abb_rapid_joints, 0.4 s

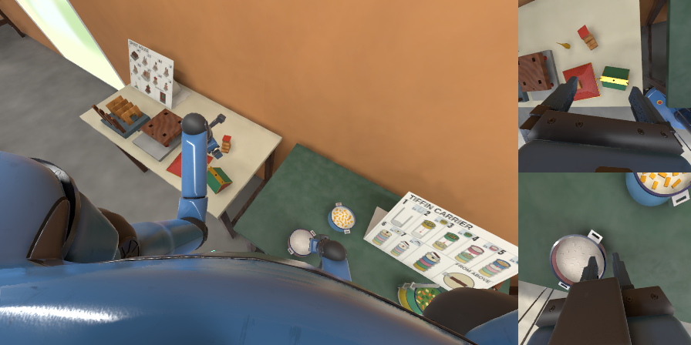R joints -7 -31 109 -2 -61 6, 291 -196 74, 29 1 -96, 3 -100 0, 29. L joints 10 11 110 0 -100 126, 546 301 294, 35 7 -93, -64 -72 -29, 94. Torso joints 817. Base. Camera 94 13 965, 48 10 -87, 20 -98 0
T_ROB_R: MoveAbsJ [-6.8,-31.0,108.8,-1.5,-61.3,5.9], vmax, fine, tool0;
T_ROB_R: g_MoveTo 28.9;
T_ROB_L: MoveAbsJ [10.3,10.7,110.2,-0.2,-100.1,126.2], vmax, fine, tool0;
T_ROB_L: g_MoveTo 94.0;
Set_torso [816.8];
Set_base [0.0,0.0,0.0];

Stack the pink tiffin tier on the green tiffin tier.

T_ROB_R: MoveAbsJ [-6.9,-29.5,104.4,-1.6,-58.2,6.0], vmax, fine, tool0;
Set_base [0.0,-0.1,0.0];
